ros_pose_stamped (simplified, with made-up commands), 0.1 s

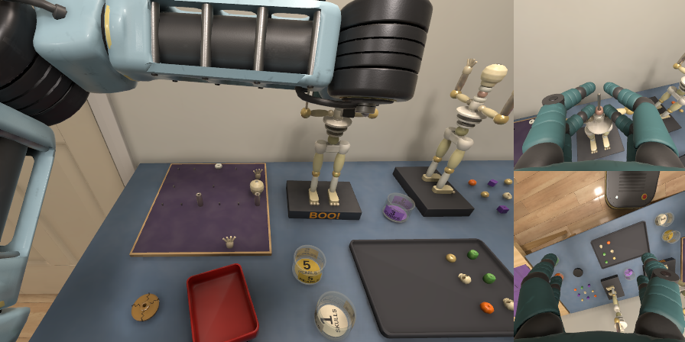R 381 -281 298, 0 0 -100, 0 100 0, 112, tips 19 -66 131, 19 66 131, -19 66 131, -19 -66 131. L 567 31 265, 91 9 -41, 9 -100 0, 10, tips 19 13 131, 19 -13 131, -19 -13 131, -19 13 131. Base. Head 20 37. Camera 134 29 402, 75 27 -61, 34 -94 0
right_pose: {position: {x: 0.3810, y: -0.2813, z: 0.2979}, orientation: {x: 0.000, y: -1.000, z: -0.001, w: 0.001}}
right_gripper: {position: 0.1117}
right_thumb: {thumb_x: 0.0186, thumb_y: -0.0659, thumb_z: 0.1311}
right_index: {index_x: 0.0186, index_y: 0.0657, index_z: 0.1312}
right_middle: {middle_x: -0.0186, middle_y: 0.0657, middle_z: 0.1312}
right_ring: {ring_x: -0.0186, ring_y: -0.0657, ring_z: 0.1312}
left_pose: {position: {x: 0.5675, y: 0.0311, z: 0.2651}, orientation: {x: -0.838, y: -0.038, z: -0.544, w: 0.026}}
left_gripper: {position: 0.0100}
left_thumb: {thumb_x: 0.0186, thumb_y: 0.0132, thumb_z: 0.1314}
left_index: {index_x: 0.0186, index_y: -0.0131, index_z: 0.1311}
left_middle: {middle_x: -0.0186, middle_y: -0.0133, middle_z: 0.1308}
left_ring: {ring_x: -0.0186, ring_y: 0.0134, ring_z: 0.1307}
base: {forward: 0.0000, left: 0.0000, turn_left: 0.000}
head: {pan: 0.346, tilt: 0.650}

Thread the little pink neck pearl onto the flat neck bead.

right_pose: {position: {x: 0.3809, y: -0.2816, z: 0.2978}, orientation: {x: 0.000, y: -1.000, z: 0.000, w: 0.001}}
left_pose: {position: {x: 0.5673, y: 0.0309, z: 0.2637}, orientation: {x: -0.839, y: -0.038, z: -0.543, w: 0.027}}
left_gripper: {position: 0.0103}
left_thumb: {thumb_x: 0.0186, thumb_y: 0.0127, thumb_z: 0.1310}
left_index: {index_x: 0.0186, index_y: -0.0128, index_z: 0.1312}
left_middle: {middle_x: -0.0186, middle_y: -0.0094, middle_z: 0.1301}
left_ring: {ring_x: -0.0186, ring_y: 0.0103, ring_z: 0.1292}
base: {forward: 0.0000, left: -0.0001, turn_left: 0.000}
